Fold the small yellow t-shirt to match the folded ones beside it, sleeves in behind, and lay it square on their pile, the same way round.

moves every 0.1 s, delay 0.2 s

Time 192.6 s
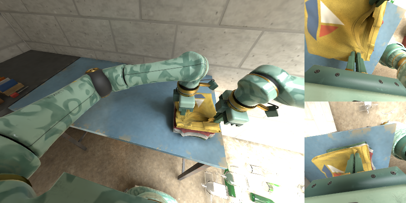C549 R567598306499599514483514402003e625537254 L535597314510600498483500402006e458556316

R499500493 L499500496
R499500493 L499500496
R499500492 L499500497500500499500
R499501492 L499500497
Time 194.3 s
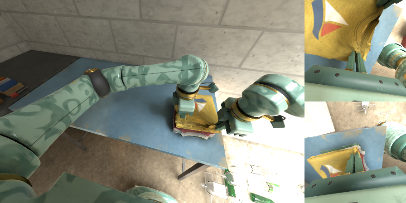C549 R566599298499599514483514402003e627539251 L534598311510599498483500402006e457556316

R500503499 L499502496
R500504499 L499503497
R500504499 L499503497
R500503499 L499504497
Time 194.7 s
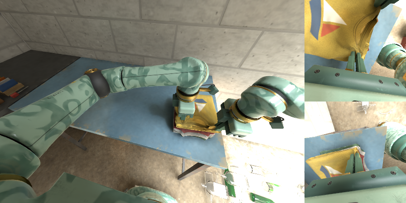C549 R566601298499599514483514402003e627539251 L534598309511599498484500401006e456557316

R500502499 L499505498
R500502499 L499505499
R499501498500500500510 L499504498500500500506
R499500497500500500509 L499502497
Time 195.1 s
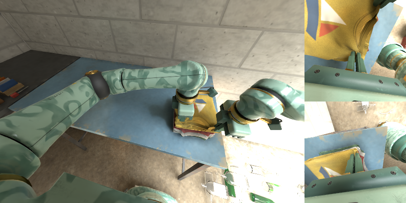C549 R566602298499599514483514402003e627540251 L533600308511599498484500401006e456558316

R499500496500500500506 L499501496500500500510e500504499
R499500496 L499500497e501503499
R500500497500500500504 L499500497500500500506e501501500
R500499497 L499499496
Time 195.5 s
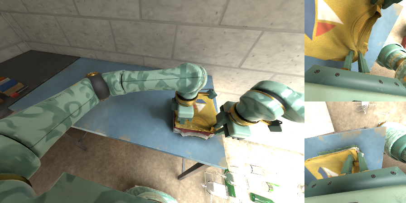C549 R566602296499599514483514402018e627540250 L533601307511599498484500401018e456560315

L499499496500500500504
L499500497
R499500499 L500500498
hold
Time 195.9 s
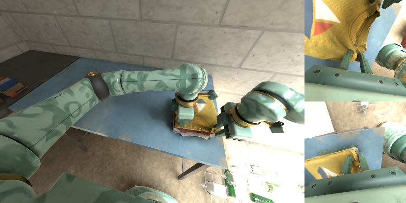C549 R566602296498599514483514402022e628540250 L533601306511599498484500401028e456559315

hold
hold
R500497499 L499498499
R500495498 L499495499
R500493498 L500493499
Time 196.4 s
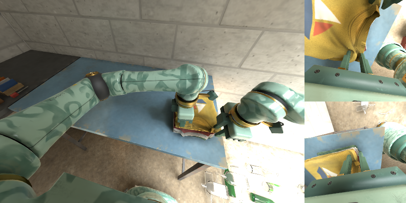C549 R566602295498599514483513402022e628540249 L533600306511599498484500401028e456559315

R500491499 L500492499
R500489499 L499490499
R500487499500501500508 L499488499500501500506
R501484500 L499487499502501500500
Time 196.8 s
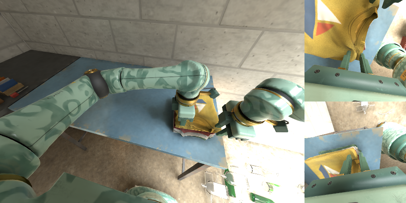C549 R566597295498599514483513402023e628538249 L533596305511599498483500401028e456556316

R503483501501500501509 L498487498504500499506
R506482502e503489493 L496487497504500498500
R507480504500499501500 L494486497505500498500
R507481505500499501500 L493487496505500498500
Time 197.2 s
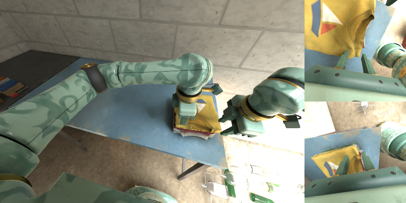C549 R568591296498599515483514403040e629535247 L532592305512599503483505402040e455552317

R508482505500500501500 L492489496504500498500
R507484505500500501500 L493490497504500498500e494496501
R505487504500500501500 L495492497503500499500
R503493502 L497495498
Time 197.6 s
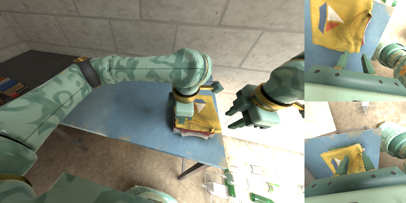C549 R571583298496599515483514402040e630531245 L529587304515598510483512402040e452548318

R501498500
hold
hold
hold
hold
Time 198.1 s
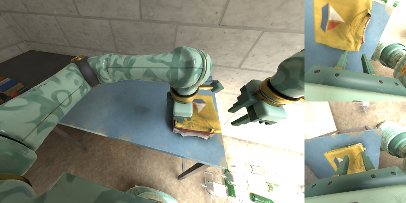C549 R572582299495599515483514402040e630531244 L528586303515598511483513402040e452547318

L503502501500500500494
L507505503500500501488
L511507504500500502500
L512508505500500503497
L512509505499499503500
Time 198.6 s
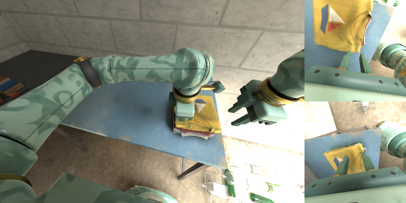C549 R572582299495599515483514402040e630531244 L531588304514598511483513402028e455548318

L511510505499499503500
L509511504500500503500
L506512503500500502500
L504512501500500501500
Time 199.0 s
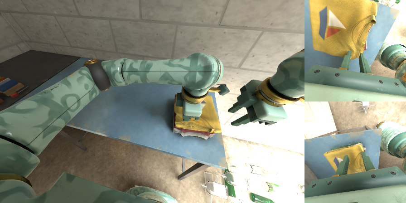C549 R572582299495599515483514402040e630531245 L536592307508599510483511402025e461550316

L502511501
L501511500
L500510500
L500508500
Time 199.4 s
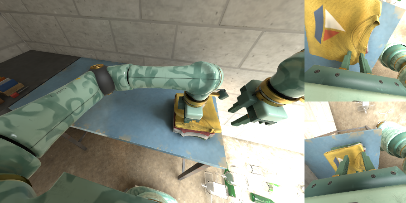C549 R572582299495599515483514402040e630531244 L537598307507599509483511402025e462554315

L500506500
Le501506499
hold
hold
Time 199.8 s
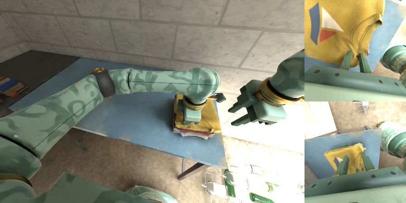C549 R572581299495599515483514402040e630531244 L537600308507599510483511402025e462556315

hold
L500500499502499500500
L500501499504499500500
L500502500505500499500
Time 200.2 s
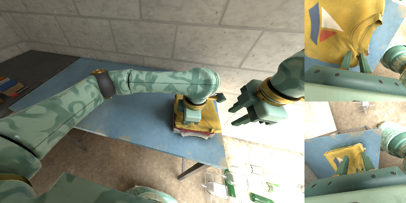C549 R572581299495599515483514402040e630531244 L537600307507599511483512402025e462556315

L499503500506500499500
L499502499506500499500
L500501499504500499500
L500501499502500500500
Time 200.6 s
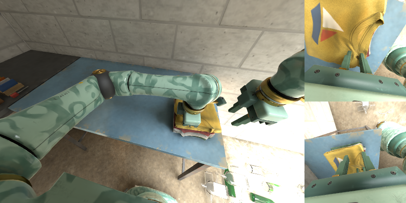C549 R572581299495599515483514402040e630531244 L537601307509598519484521404025e462556315

hold
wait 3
L500501500
hold
hold
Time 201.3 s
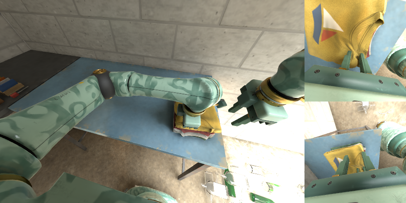C549 R572581299495599515483514402040e630531244 L537602307509597521484522404025e462556314

hold
L500501500500500500504
L500501499
L499501498500500500508
L499501497
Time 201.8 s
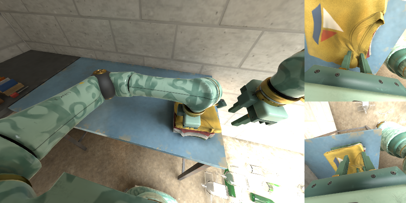C549 R572581299495599515483514402040e630531244 L537602307509597521484522404029e463557314

L499501496500500500504
hold
L499502497500500500505
L499502496
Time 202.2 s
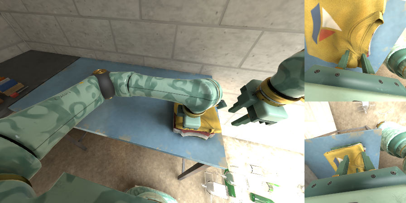C549 R572581299495599515483514402040e630531244 L537602307509597521484523404036e462556315

L499502496
hold
hold
hold
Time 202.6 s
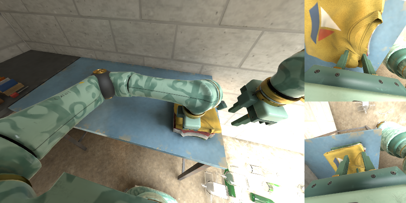C549 R572581299495599515483514402040e630531244 L537602306509597521484523404041e462556315

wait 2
R500499500500500500506 L500500498
R501498499500500500514 L500499498
R501497499 L500497499
R501496499500500501508 L500495499
R501496499 L500493498
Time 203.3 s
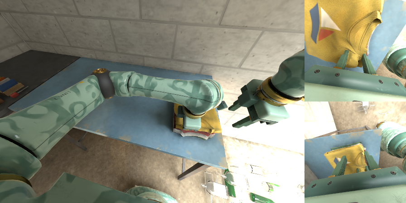C549 R572581299495599515483514402054e630530244 L537601305509597521484522404041e463556315

R502496499500500501508 L499491498
R502495499 L499489499
R501494498501500500508 L499487499500501500509
R501494498501500501500 L496483498499501499500
